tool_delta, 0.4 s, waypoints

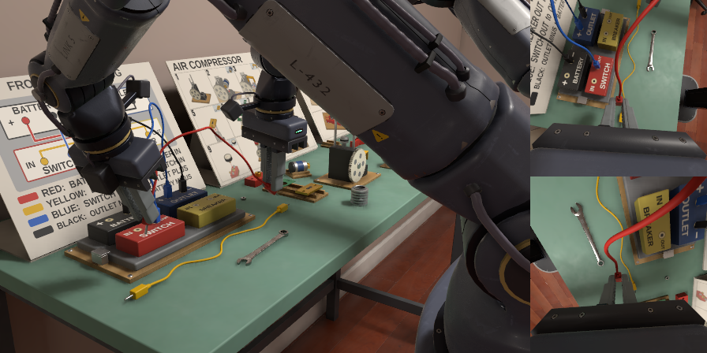R 13 287 867, -2 100 10, -70 -8 71, 11. L -167 266 673, 20 89 40, 88 2 -48, 11. Base. Camera 374, 0 30 95, 100 0 0

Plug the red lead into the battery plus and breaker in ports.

R535543478500550515489 L517434497504519493489 B500500500
